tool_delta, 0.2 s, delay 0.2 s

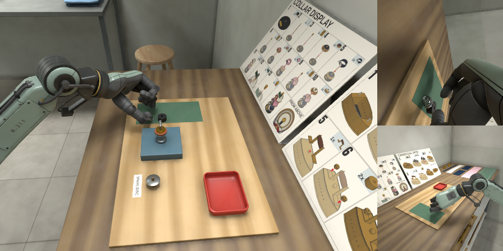R -85 440 571, 72 68 -10, 17 -3 98, 14, tips 22 33 128, 23 80 130, 8 52 90, -13 48 80. Camera 480, 2 65 76, 100 -3 0

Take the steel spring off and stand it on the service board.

R511500511499500499501t500499500i500500500m501500500r500500499
